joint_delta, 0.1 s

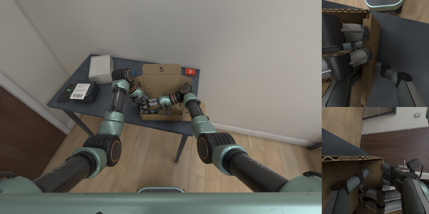R joints 34 -11 45 60 -89 -101, 531 83 833, -18 92 -35, -8 34 94, 29, tips 0 -24 146, 12 22 147, -12 22 147. L joints 33 -9 68 8 -99 -83, 581 101 800, 1 -27 -96, 0 96 -27, 5, tips 0 7 143, 12 -15 146, -12 -16 145. Torso joints 694. Base. Head 0 55. Camera 120 -1 1445, 57 0 -82, 0 -100 0

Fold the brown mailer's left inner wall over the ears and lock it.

R471499550500501533471t500500500i500466485m500469487 L501501494501501500495t500499500i500504499m500506498 T499 B500500500 E500500
